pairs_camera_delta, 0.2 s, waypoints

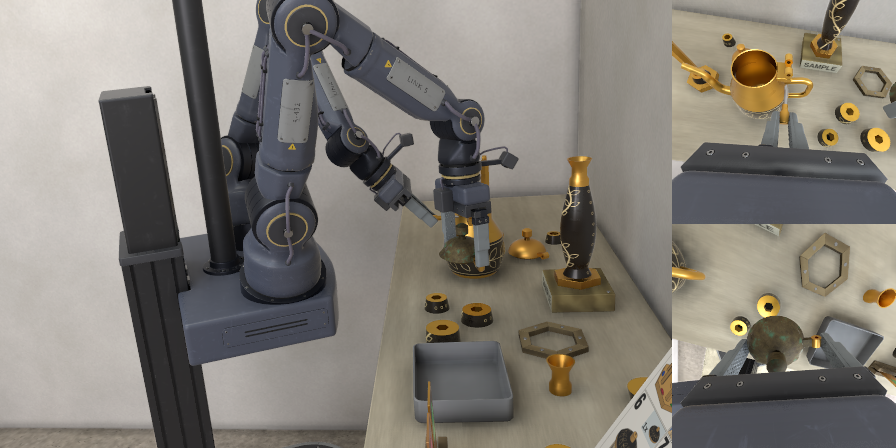R 222 45 1150, 12 96 26, 29 22 -93, 103. L 190 -11 1357, 75 64 16, -8 33 -94, 12. Base. Camera 585, -10 -94 -32

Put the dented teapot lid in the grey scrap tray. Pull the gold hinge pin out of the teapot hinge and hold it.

R: position x=-12 y=+35 z=-43 rotation rx=-0.5 ry=-2.8 rz=-0.8 grip=-16 | L: position x=+0 y=+0 z=+0 grip=-12 | base forward=+0 left=+0 turn_left=+0.0
